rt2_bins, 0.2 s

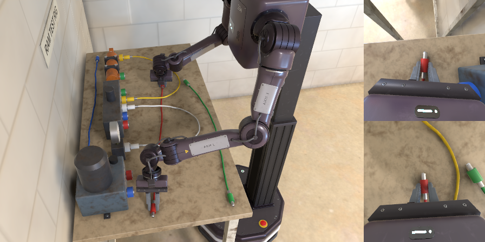R 378 -377 15, -7 -42 -91, -98 17 0, 18. L 509 365 15, 7 42 -91, 98 -18 -1, 18. Base. Camera 513 1066 1088, -12 -72 -68, -99 17 -1

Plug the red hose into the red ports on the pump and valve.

0 128 128 129 128 128 128 255 128 128 129 128 128 128 255 128 128 128
